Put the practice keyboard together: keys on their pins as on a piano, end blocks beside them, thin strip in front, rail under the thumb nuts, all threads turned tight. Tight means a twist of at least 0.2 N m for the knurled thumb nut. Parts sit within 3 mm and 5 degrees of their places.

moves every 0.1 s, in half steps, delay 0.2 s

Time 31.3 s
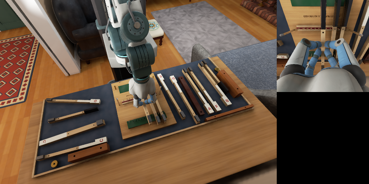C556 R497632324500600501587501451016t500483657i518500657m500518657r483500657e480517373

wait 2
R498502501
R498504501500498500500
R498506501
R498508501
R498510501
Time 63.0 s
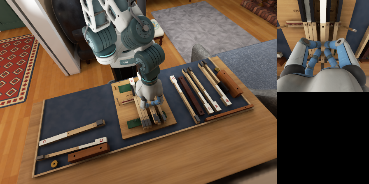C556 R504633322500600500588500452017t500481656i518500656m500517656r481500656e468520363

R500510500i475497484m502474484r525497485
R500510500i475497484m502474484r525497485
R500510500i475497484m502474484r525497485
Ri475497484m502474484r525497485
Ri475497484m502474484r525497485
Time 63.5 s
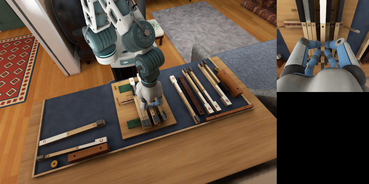C556 R504636322500600500588500452017t500481656i518500656m500517656r481500656e469521361

Ri475497484m502474484r525497485
Ri475497484m502474484r525497485
Ri474497484m502474484r525497485
R500500500t500509496i486498493m501486493r513498493
R500502500t500501500i501500500m500501500r501500500
Rt500498500i502500500m500502500r498500500
Rt500496500i504500500m500504500r496500500
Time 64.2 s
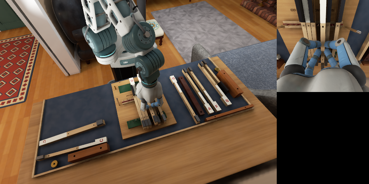C556 R504637322500600500588500452018t500481656i518500656m500518656r481500656e469521361

Rt500496499
Rr497500500
R500500500m500501500
Rt500499500i503500500m500503500
Rt500498502m500504501r498500501
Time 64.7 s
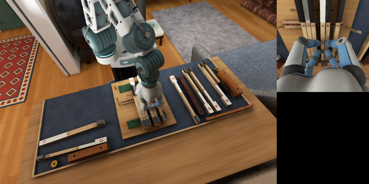C556 R504637322500600500588500452027t500476656i522500656m500522656r476500656e469521361

Ri503500501
R500496500t500498501i502500501m500503501r498500501
R500484500i502500501
R496470498500502500500
R479454494500510500500
R460452487500520500500t500493500i507500500m500507500r493500500
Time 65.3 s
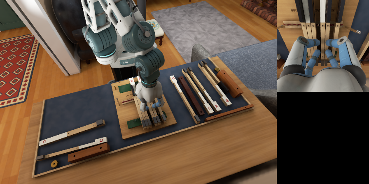C556 R504636322500600500588500452034t500474657i526500657m500526657r474500657e469521361

R436470481500534500500
R420494474501546502500
R403506467501554502500e456504498
R396508465500558500500
R392506466500558500500
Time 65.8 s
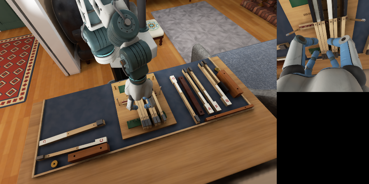C556 R492628319500600500574500433046t500467657i532500657m500532658r468500657e460519366

R394506465498558501500
R394508465498558501500
R392508466500560500500
R392508466500560500500
R395508466501558502500
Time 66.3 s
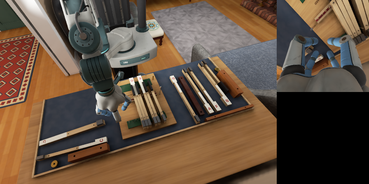C556 R465629309500600500531500405048t500466657i533500657m500533658r467500657e449520364

R395508466498558501500
R400508467498556501500
R409510470498550501500
R425518474500540500500
R449532483500528500500
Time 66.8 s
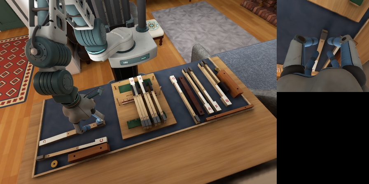C556 R437632301500600500478500402048t500466657i533500657m500533658r467500657e440523358

R471542491498518501500
R489536496
R497522500
R500510500
hold
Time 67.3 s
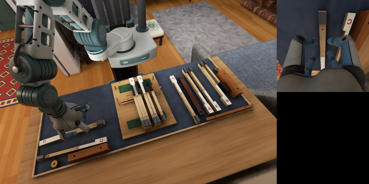C556 R425639296500600500456500410048t500466657i533500657m500533658r467500657e434528351

hold
hold
hold
R498512501
R498524501
R498530501
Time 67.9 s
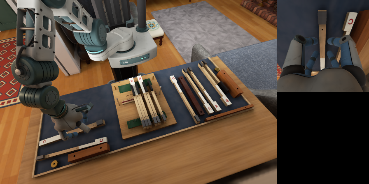C556 R425641296500600500456500410048t500466657i533500657m500533658r467500657e434528350

R501526502t500505500i495500500m500495500r505500500
R501520502
R500512500t500505500i495500500m500495500
Rt500505500i495500500m500495500r505500500
Rt500505500i495500500m500495500r505500500
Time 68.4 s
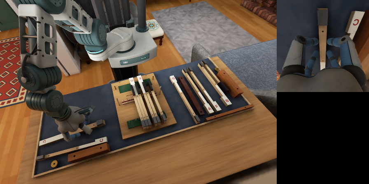C556 R425647297500600500456500410041t500470657i530500657m500530658r470500657e434531347

R500500500t500501500i499500500m500499500r501500500
Rt500507497i488500495m500488495r511500495
Rt500514493i477500489m500477489r522500489
Rt500519490i470500483m500470483r529500484
Rm500472484
R500492500r527500485
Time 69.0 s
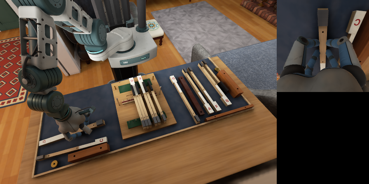C556 R425648297500600500456500410031t500475657i525500657m500525657r475500657e434531347

R500480500i473500485
R507462502500504500500e501486523
R515446505500514500500e507478533
R533442511500530500500e520472536
R557452520502550499500e533472535
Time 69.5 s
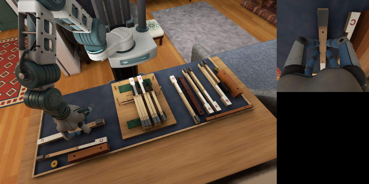C556 R426642297500600500454500411030t500475656i525500657m500525657r475500656e434529349

R573458524502564499500e541472536
R579460527501572502500e542474537
R584460528501574502500e544476539
R584460528500574500500
R584460528502574499500
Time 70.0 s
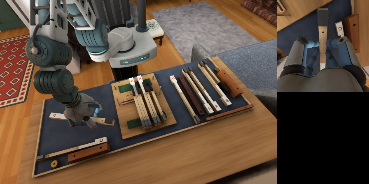C556 R442630303499600500417500445030t500475656i525500657m500525657r475500656e442522359

R583458529502576499500
R580460529502574499500
R579462527500570500500
R570470524500564500500
R559482520502554499500
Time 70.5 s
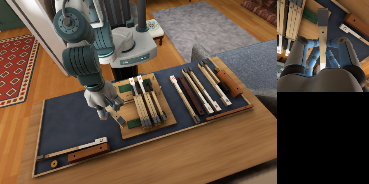C556 R463620310500600500400500508030t500475656i525500657m500525657r475500656e452517370

R547506515502544499500
R534538513500532500500
R522558507500520500500
R510564502
R501552502
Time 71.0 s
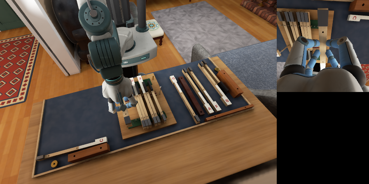C556 R477622314500600500412500547030t500475656i525500657m500525657r475500656e459517373

R498536501
R500518500
hold
hold
hold
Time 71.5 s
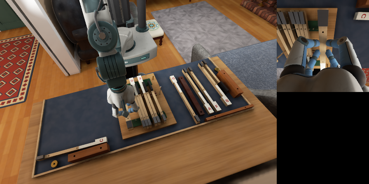C556 R477632315500600500413500549030t500475656i525500657m500525657r475500656e462518366

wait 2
R500500500
R500502500
R500506500
R498508501
R498510501501500502500
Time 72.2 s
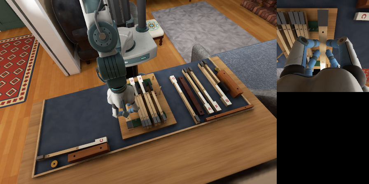C556 R477632314500600500413500549030t500475656i525500657m500525657r475500656e462518366

R500510500
R502510499
R500510500
R498510501
R500510500
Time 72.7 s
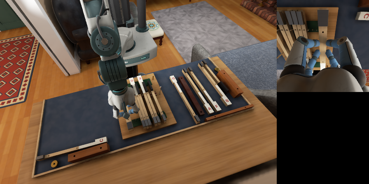C556 R477635314500600500413500549030t500475656i525500657m500525657r475500656e463518363

R501510502
R501510502
R500510500
R500510500
R500510500
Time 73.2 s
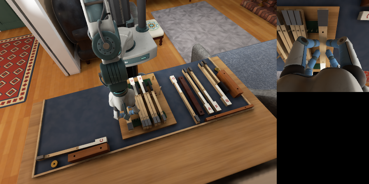C556 R477638315500600500413500549030t500475656i525500657m500525657r475500656e464519361

R500510500
R500508500
hold
Rt500516492i472500484
hold
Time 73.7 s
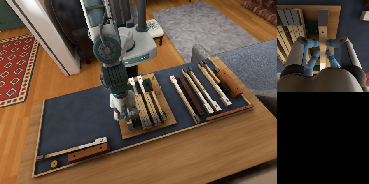C556 R477640315500600500413500549030t500475656i525500657m500525657r475500656e465519359

hold
R500502500t500508496i485500493m500485493r514500493
Rt500501500i501500500m500501500r501500500
Rt500498500i502500500m500502500r498500500
Rt500496500i504500500m500504500r496500500
Rt500494500i506500500m500506500r494500500
Rt500493501i506500500m500506500r494500500
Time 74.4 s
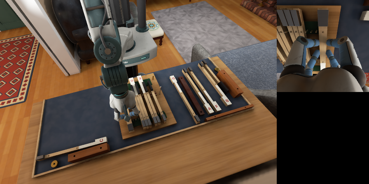C556 R477640315500600500413500549035t500473657i527500657m500527657r473500657e465519358

Rt500496501
R500492500m500502500
R498478501
R504456502500496500500e482492534
R510438502500488500500
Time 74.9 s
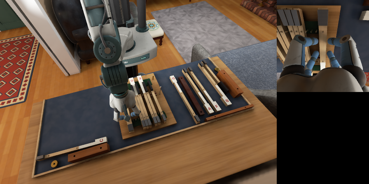C556 R477639315500600500413500549048t500466657i533500657m500533657r467500657e465519359

R524440503500470500500t500505500i491500500m500496500r509500500
R543464508500448500500
R562488510502428499500t500505500i496500500m500496500r504500500
R571500515502414499500t500505500i496500500m500496500r504500500
R577504516500406500500t500505500m500496500
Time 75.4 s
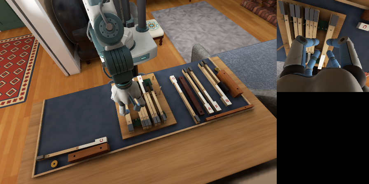C556 R484627316500600500403500523041t500471657i527500657m500530657r473500657e462517368

R580506516500404500500m500496500
R580508516500404500500t500502499i497500499m500497499r502500499
R580506516500404500500t500506497i490500496m500491496r509500496
R580506516500404500500t500500501i500500501m500498500r500500501
R580506516500404500500t500498501i502500501
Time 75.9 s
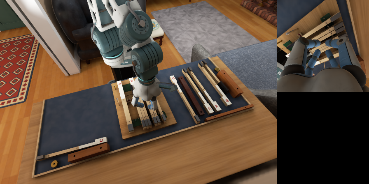C556 R504629320500600500418500442030t500476657i524500657m500525657r476500657e470518365

R580506516502404499500
R580504516502404499500t500499500r498500501
R580504516500404500500
R578506515499404498500
R580506516500404497500
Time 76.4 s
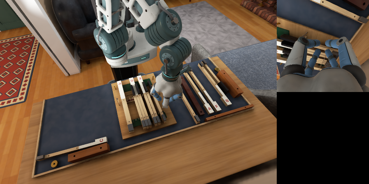C556 R525630324499600500491500400029t500476657i524500657m500524657r476500658e481520362

R578506515502404499500
R575506514500408500500
R568508515500416500500
R552520511499434498500
R538536507499454498500
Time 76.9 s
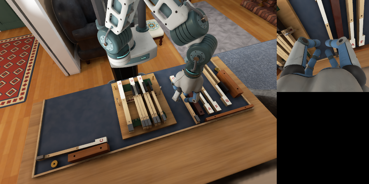C556 R545632328499600500569500428029t500476657i524500657m500524657r476500658e495524360

R521542503499474498500
R510534502500488500500e515520490
R500522500
hold
R500502500
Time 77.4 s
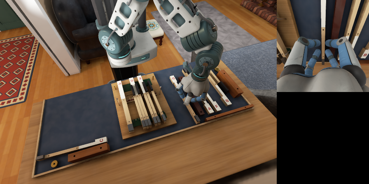C556 R552640330499600500588501452029t500476657i524500657m500524657r476500658e504529358

hold
hold
hold
R500510500
R500520500
R500526500
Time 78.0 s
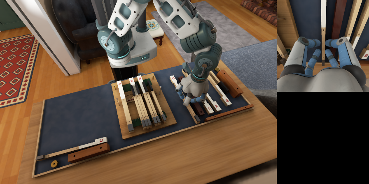C556 R552641330500600500588500452029t500476657i524500657m500524657r476500658e504529357

R500524500
R500518500
R500512500
R499508498
R497506500
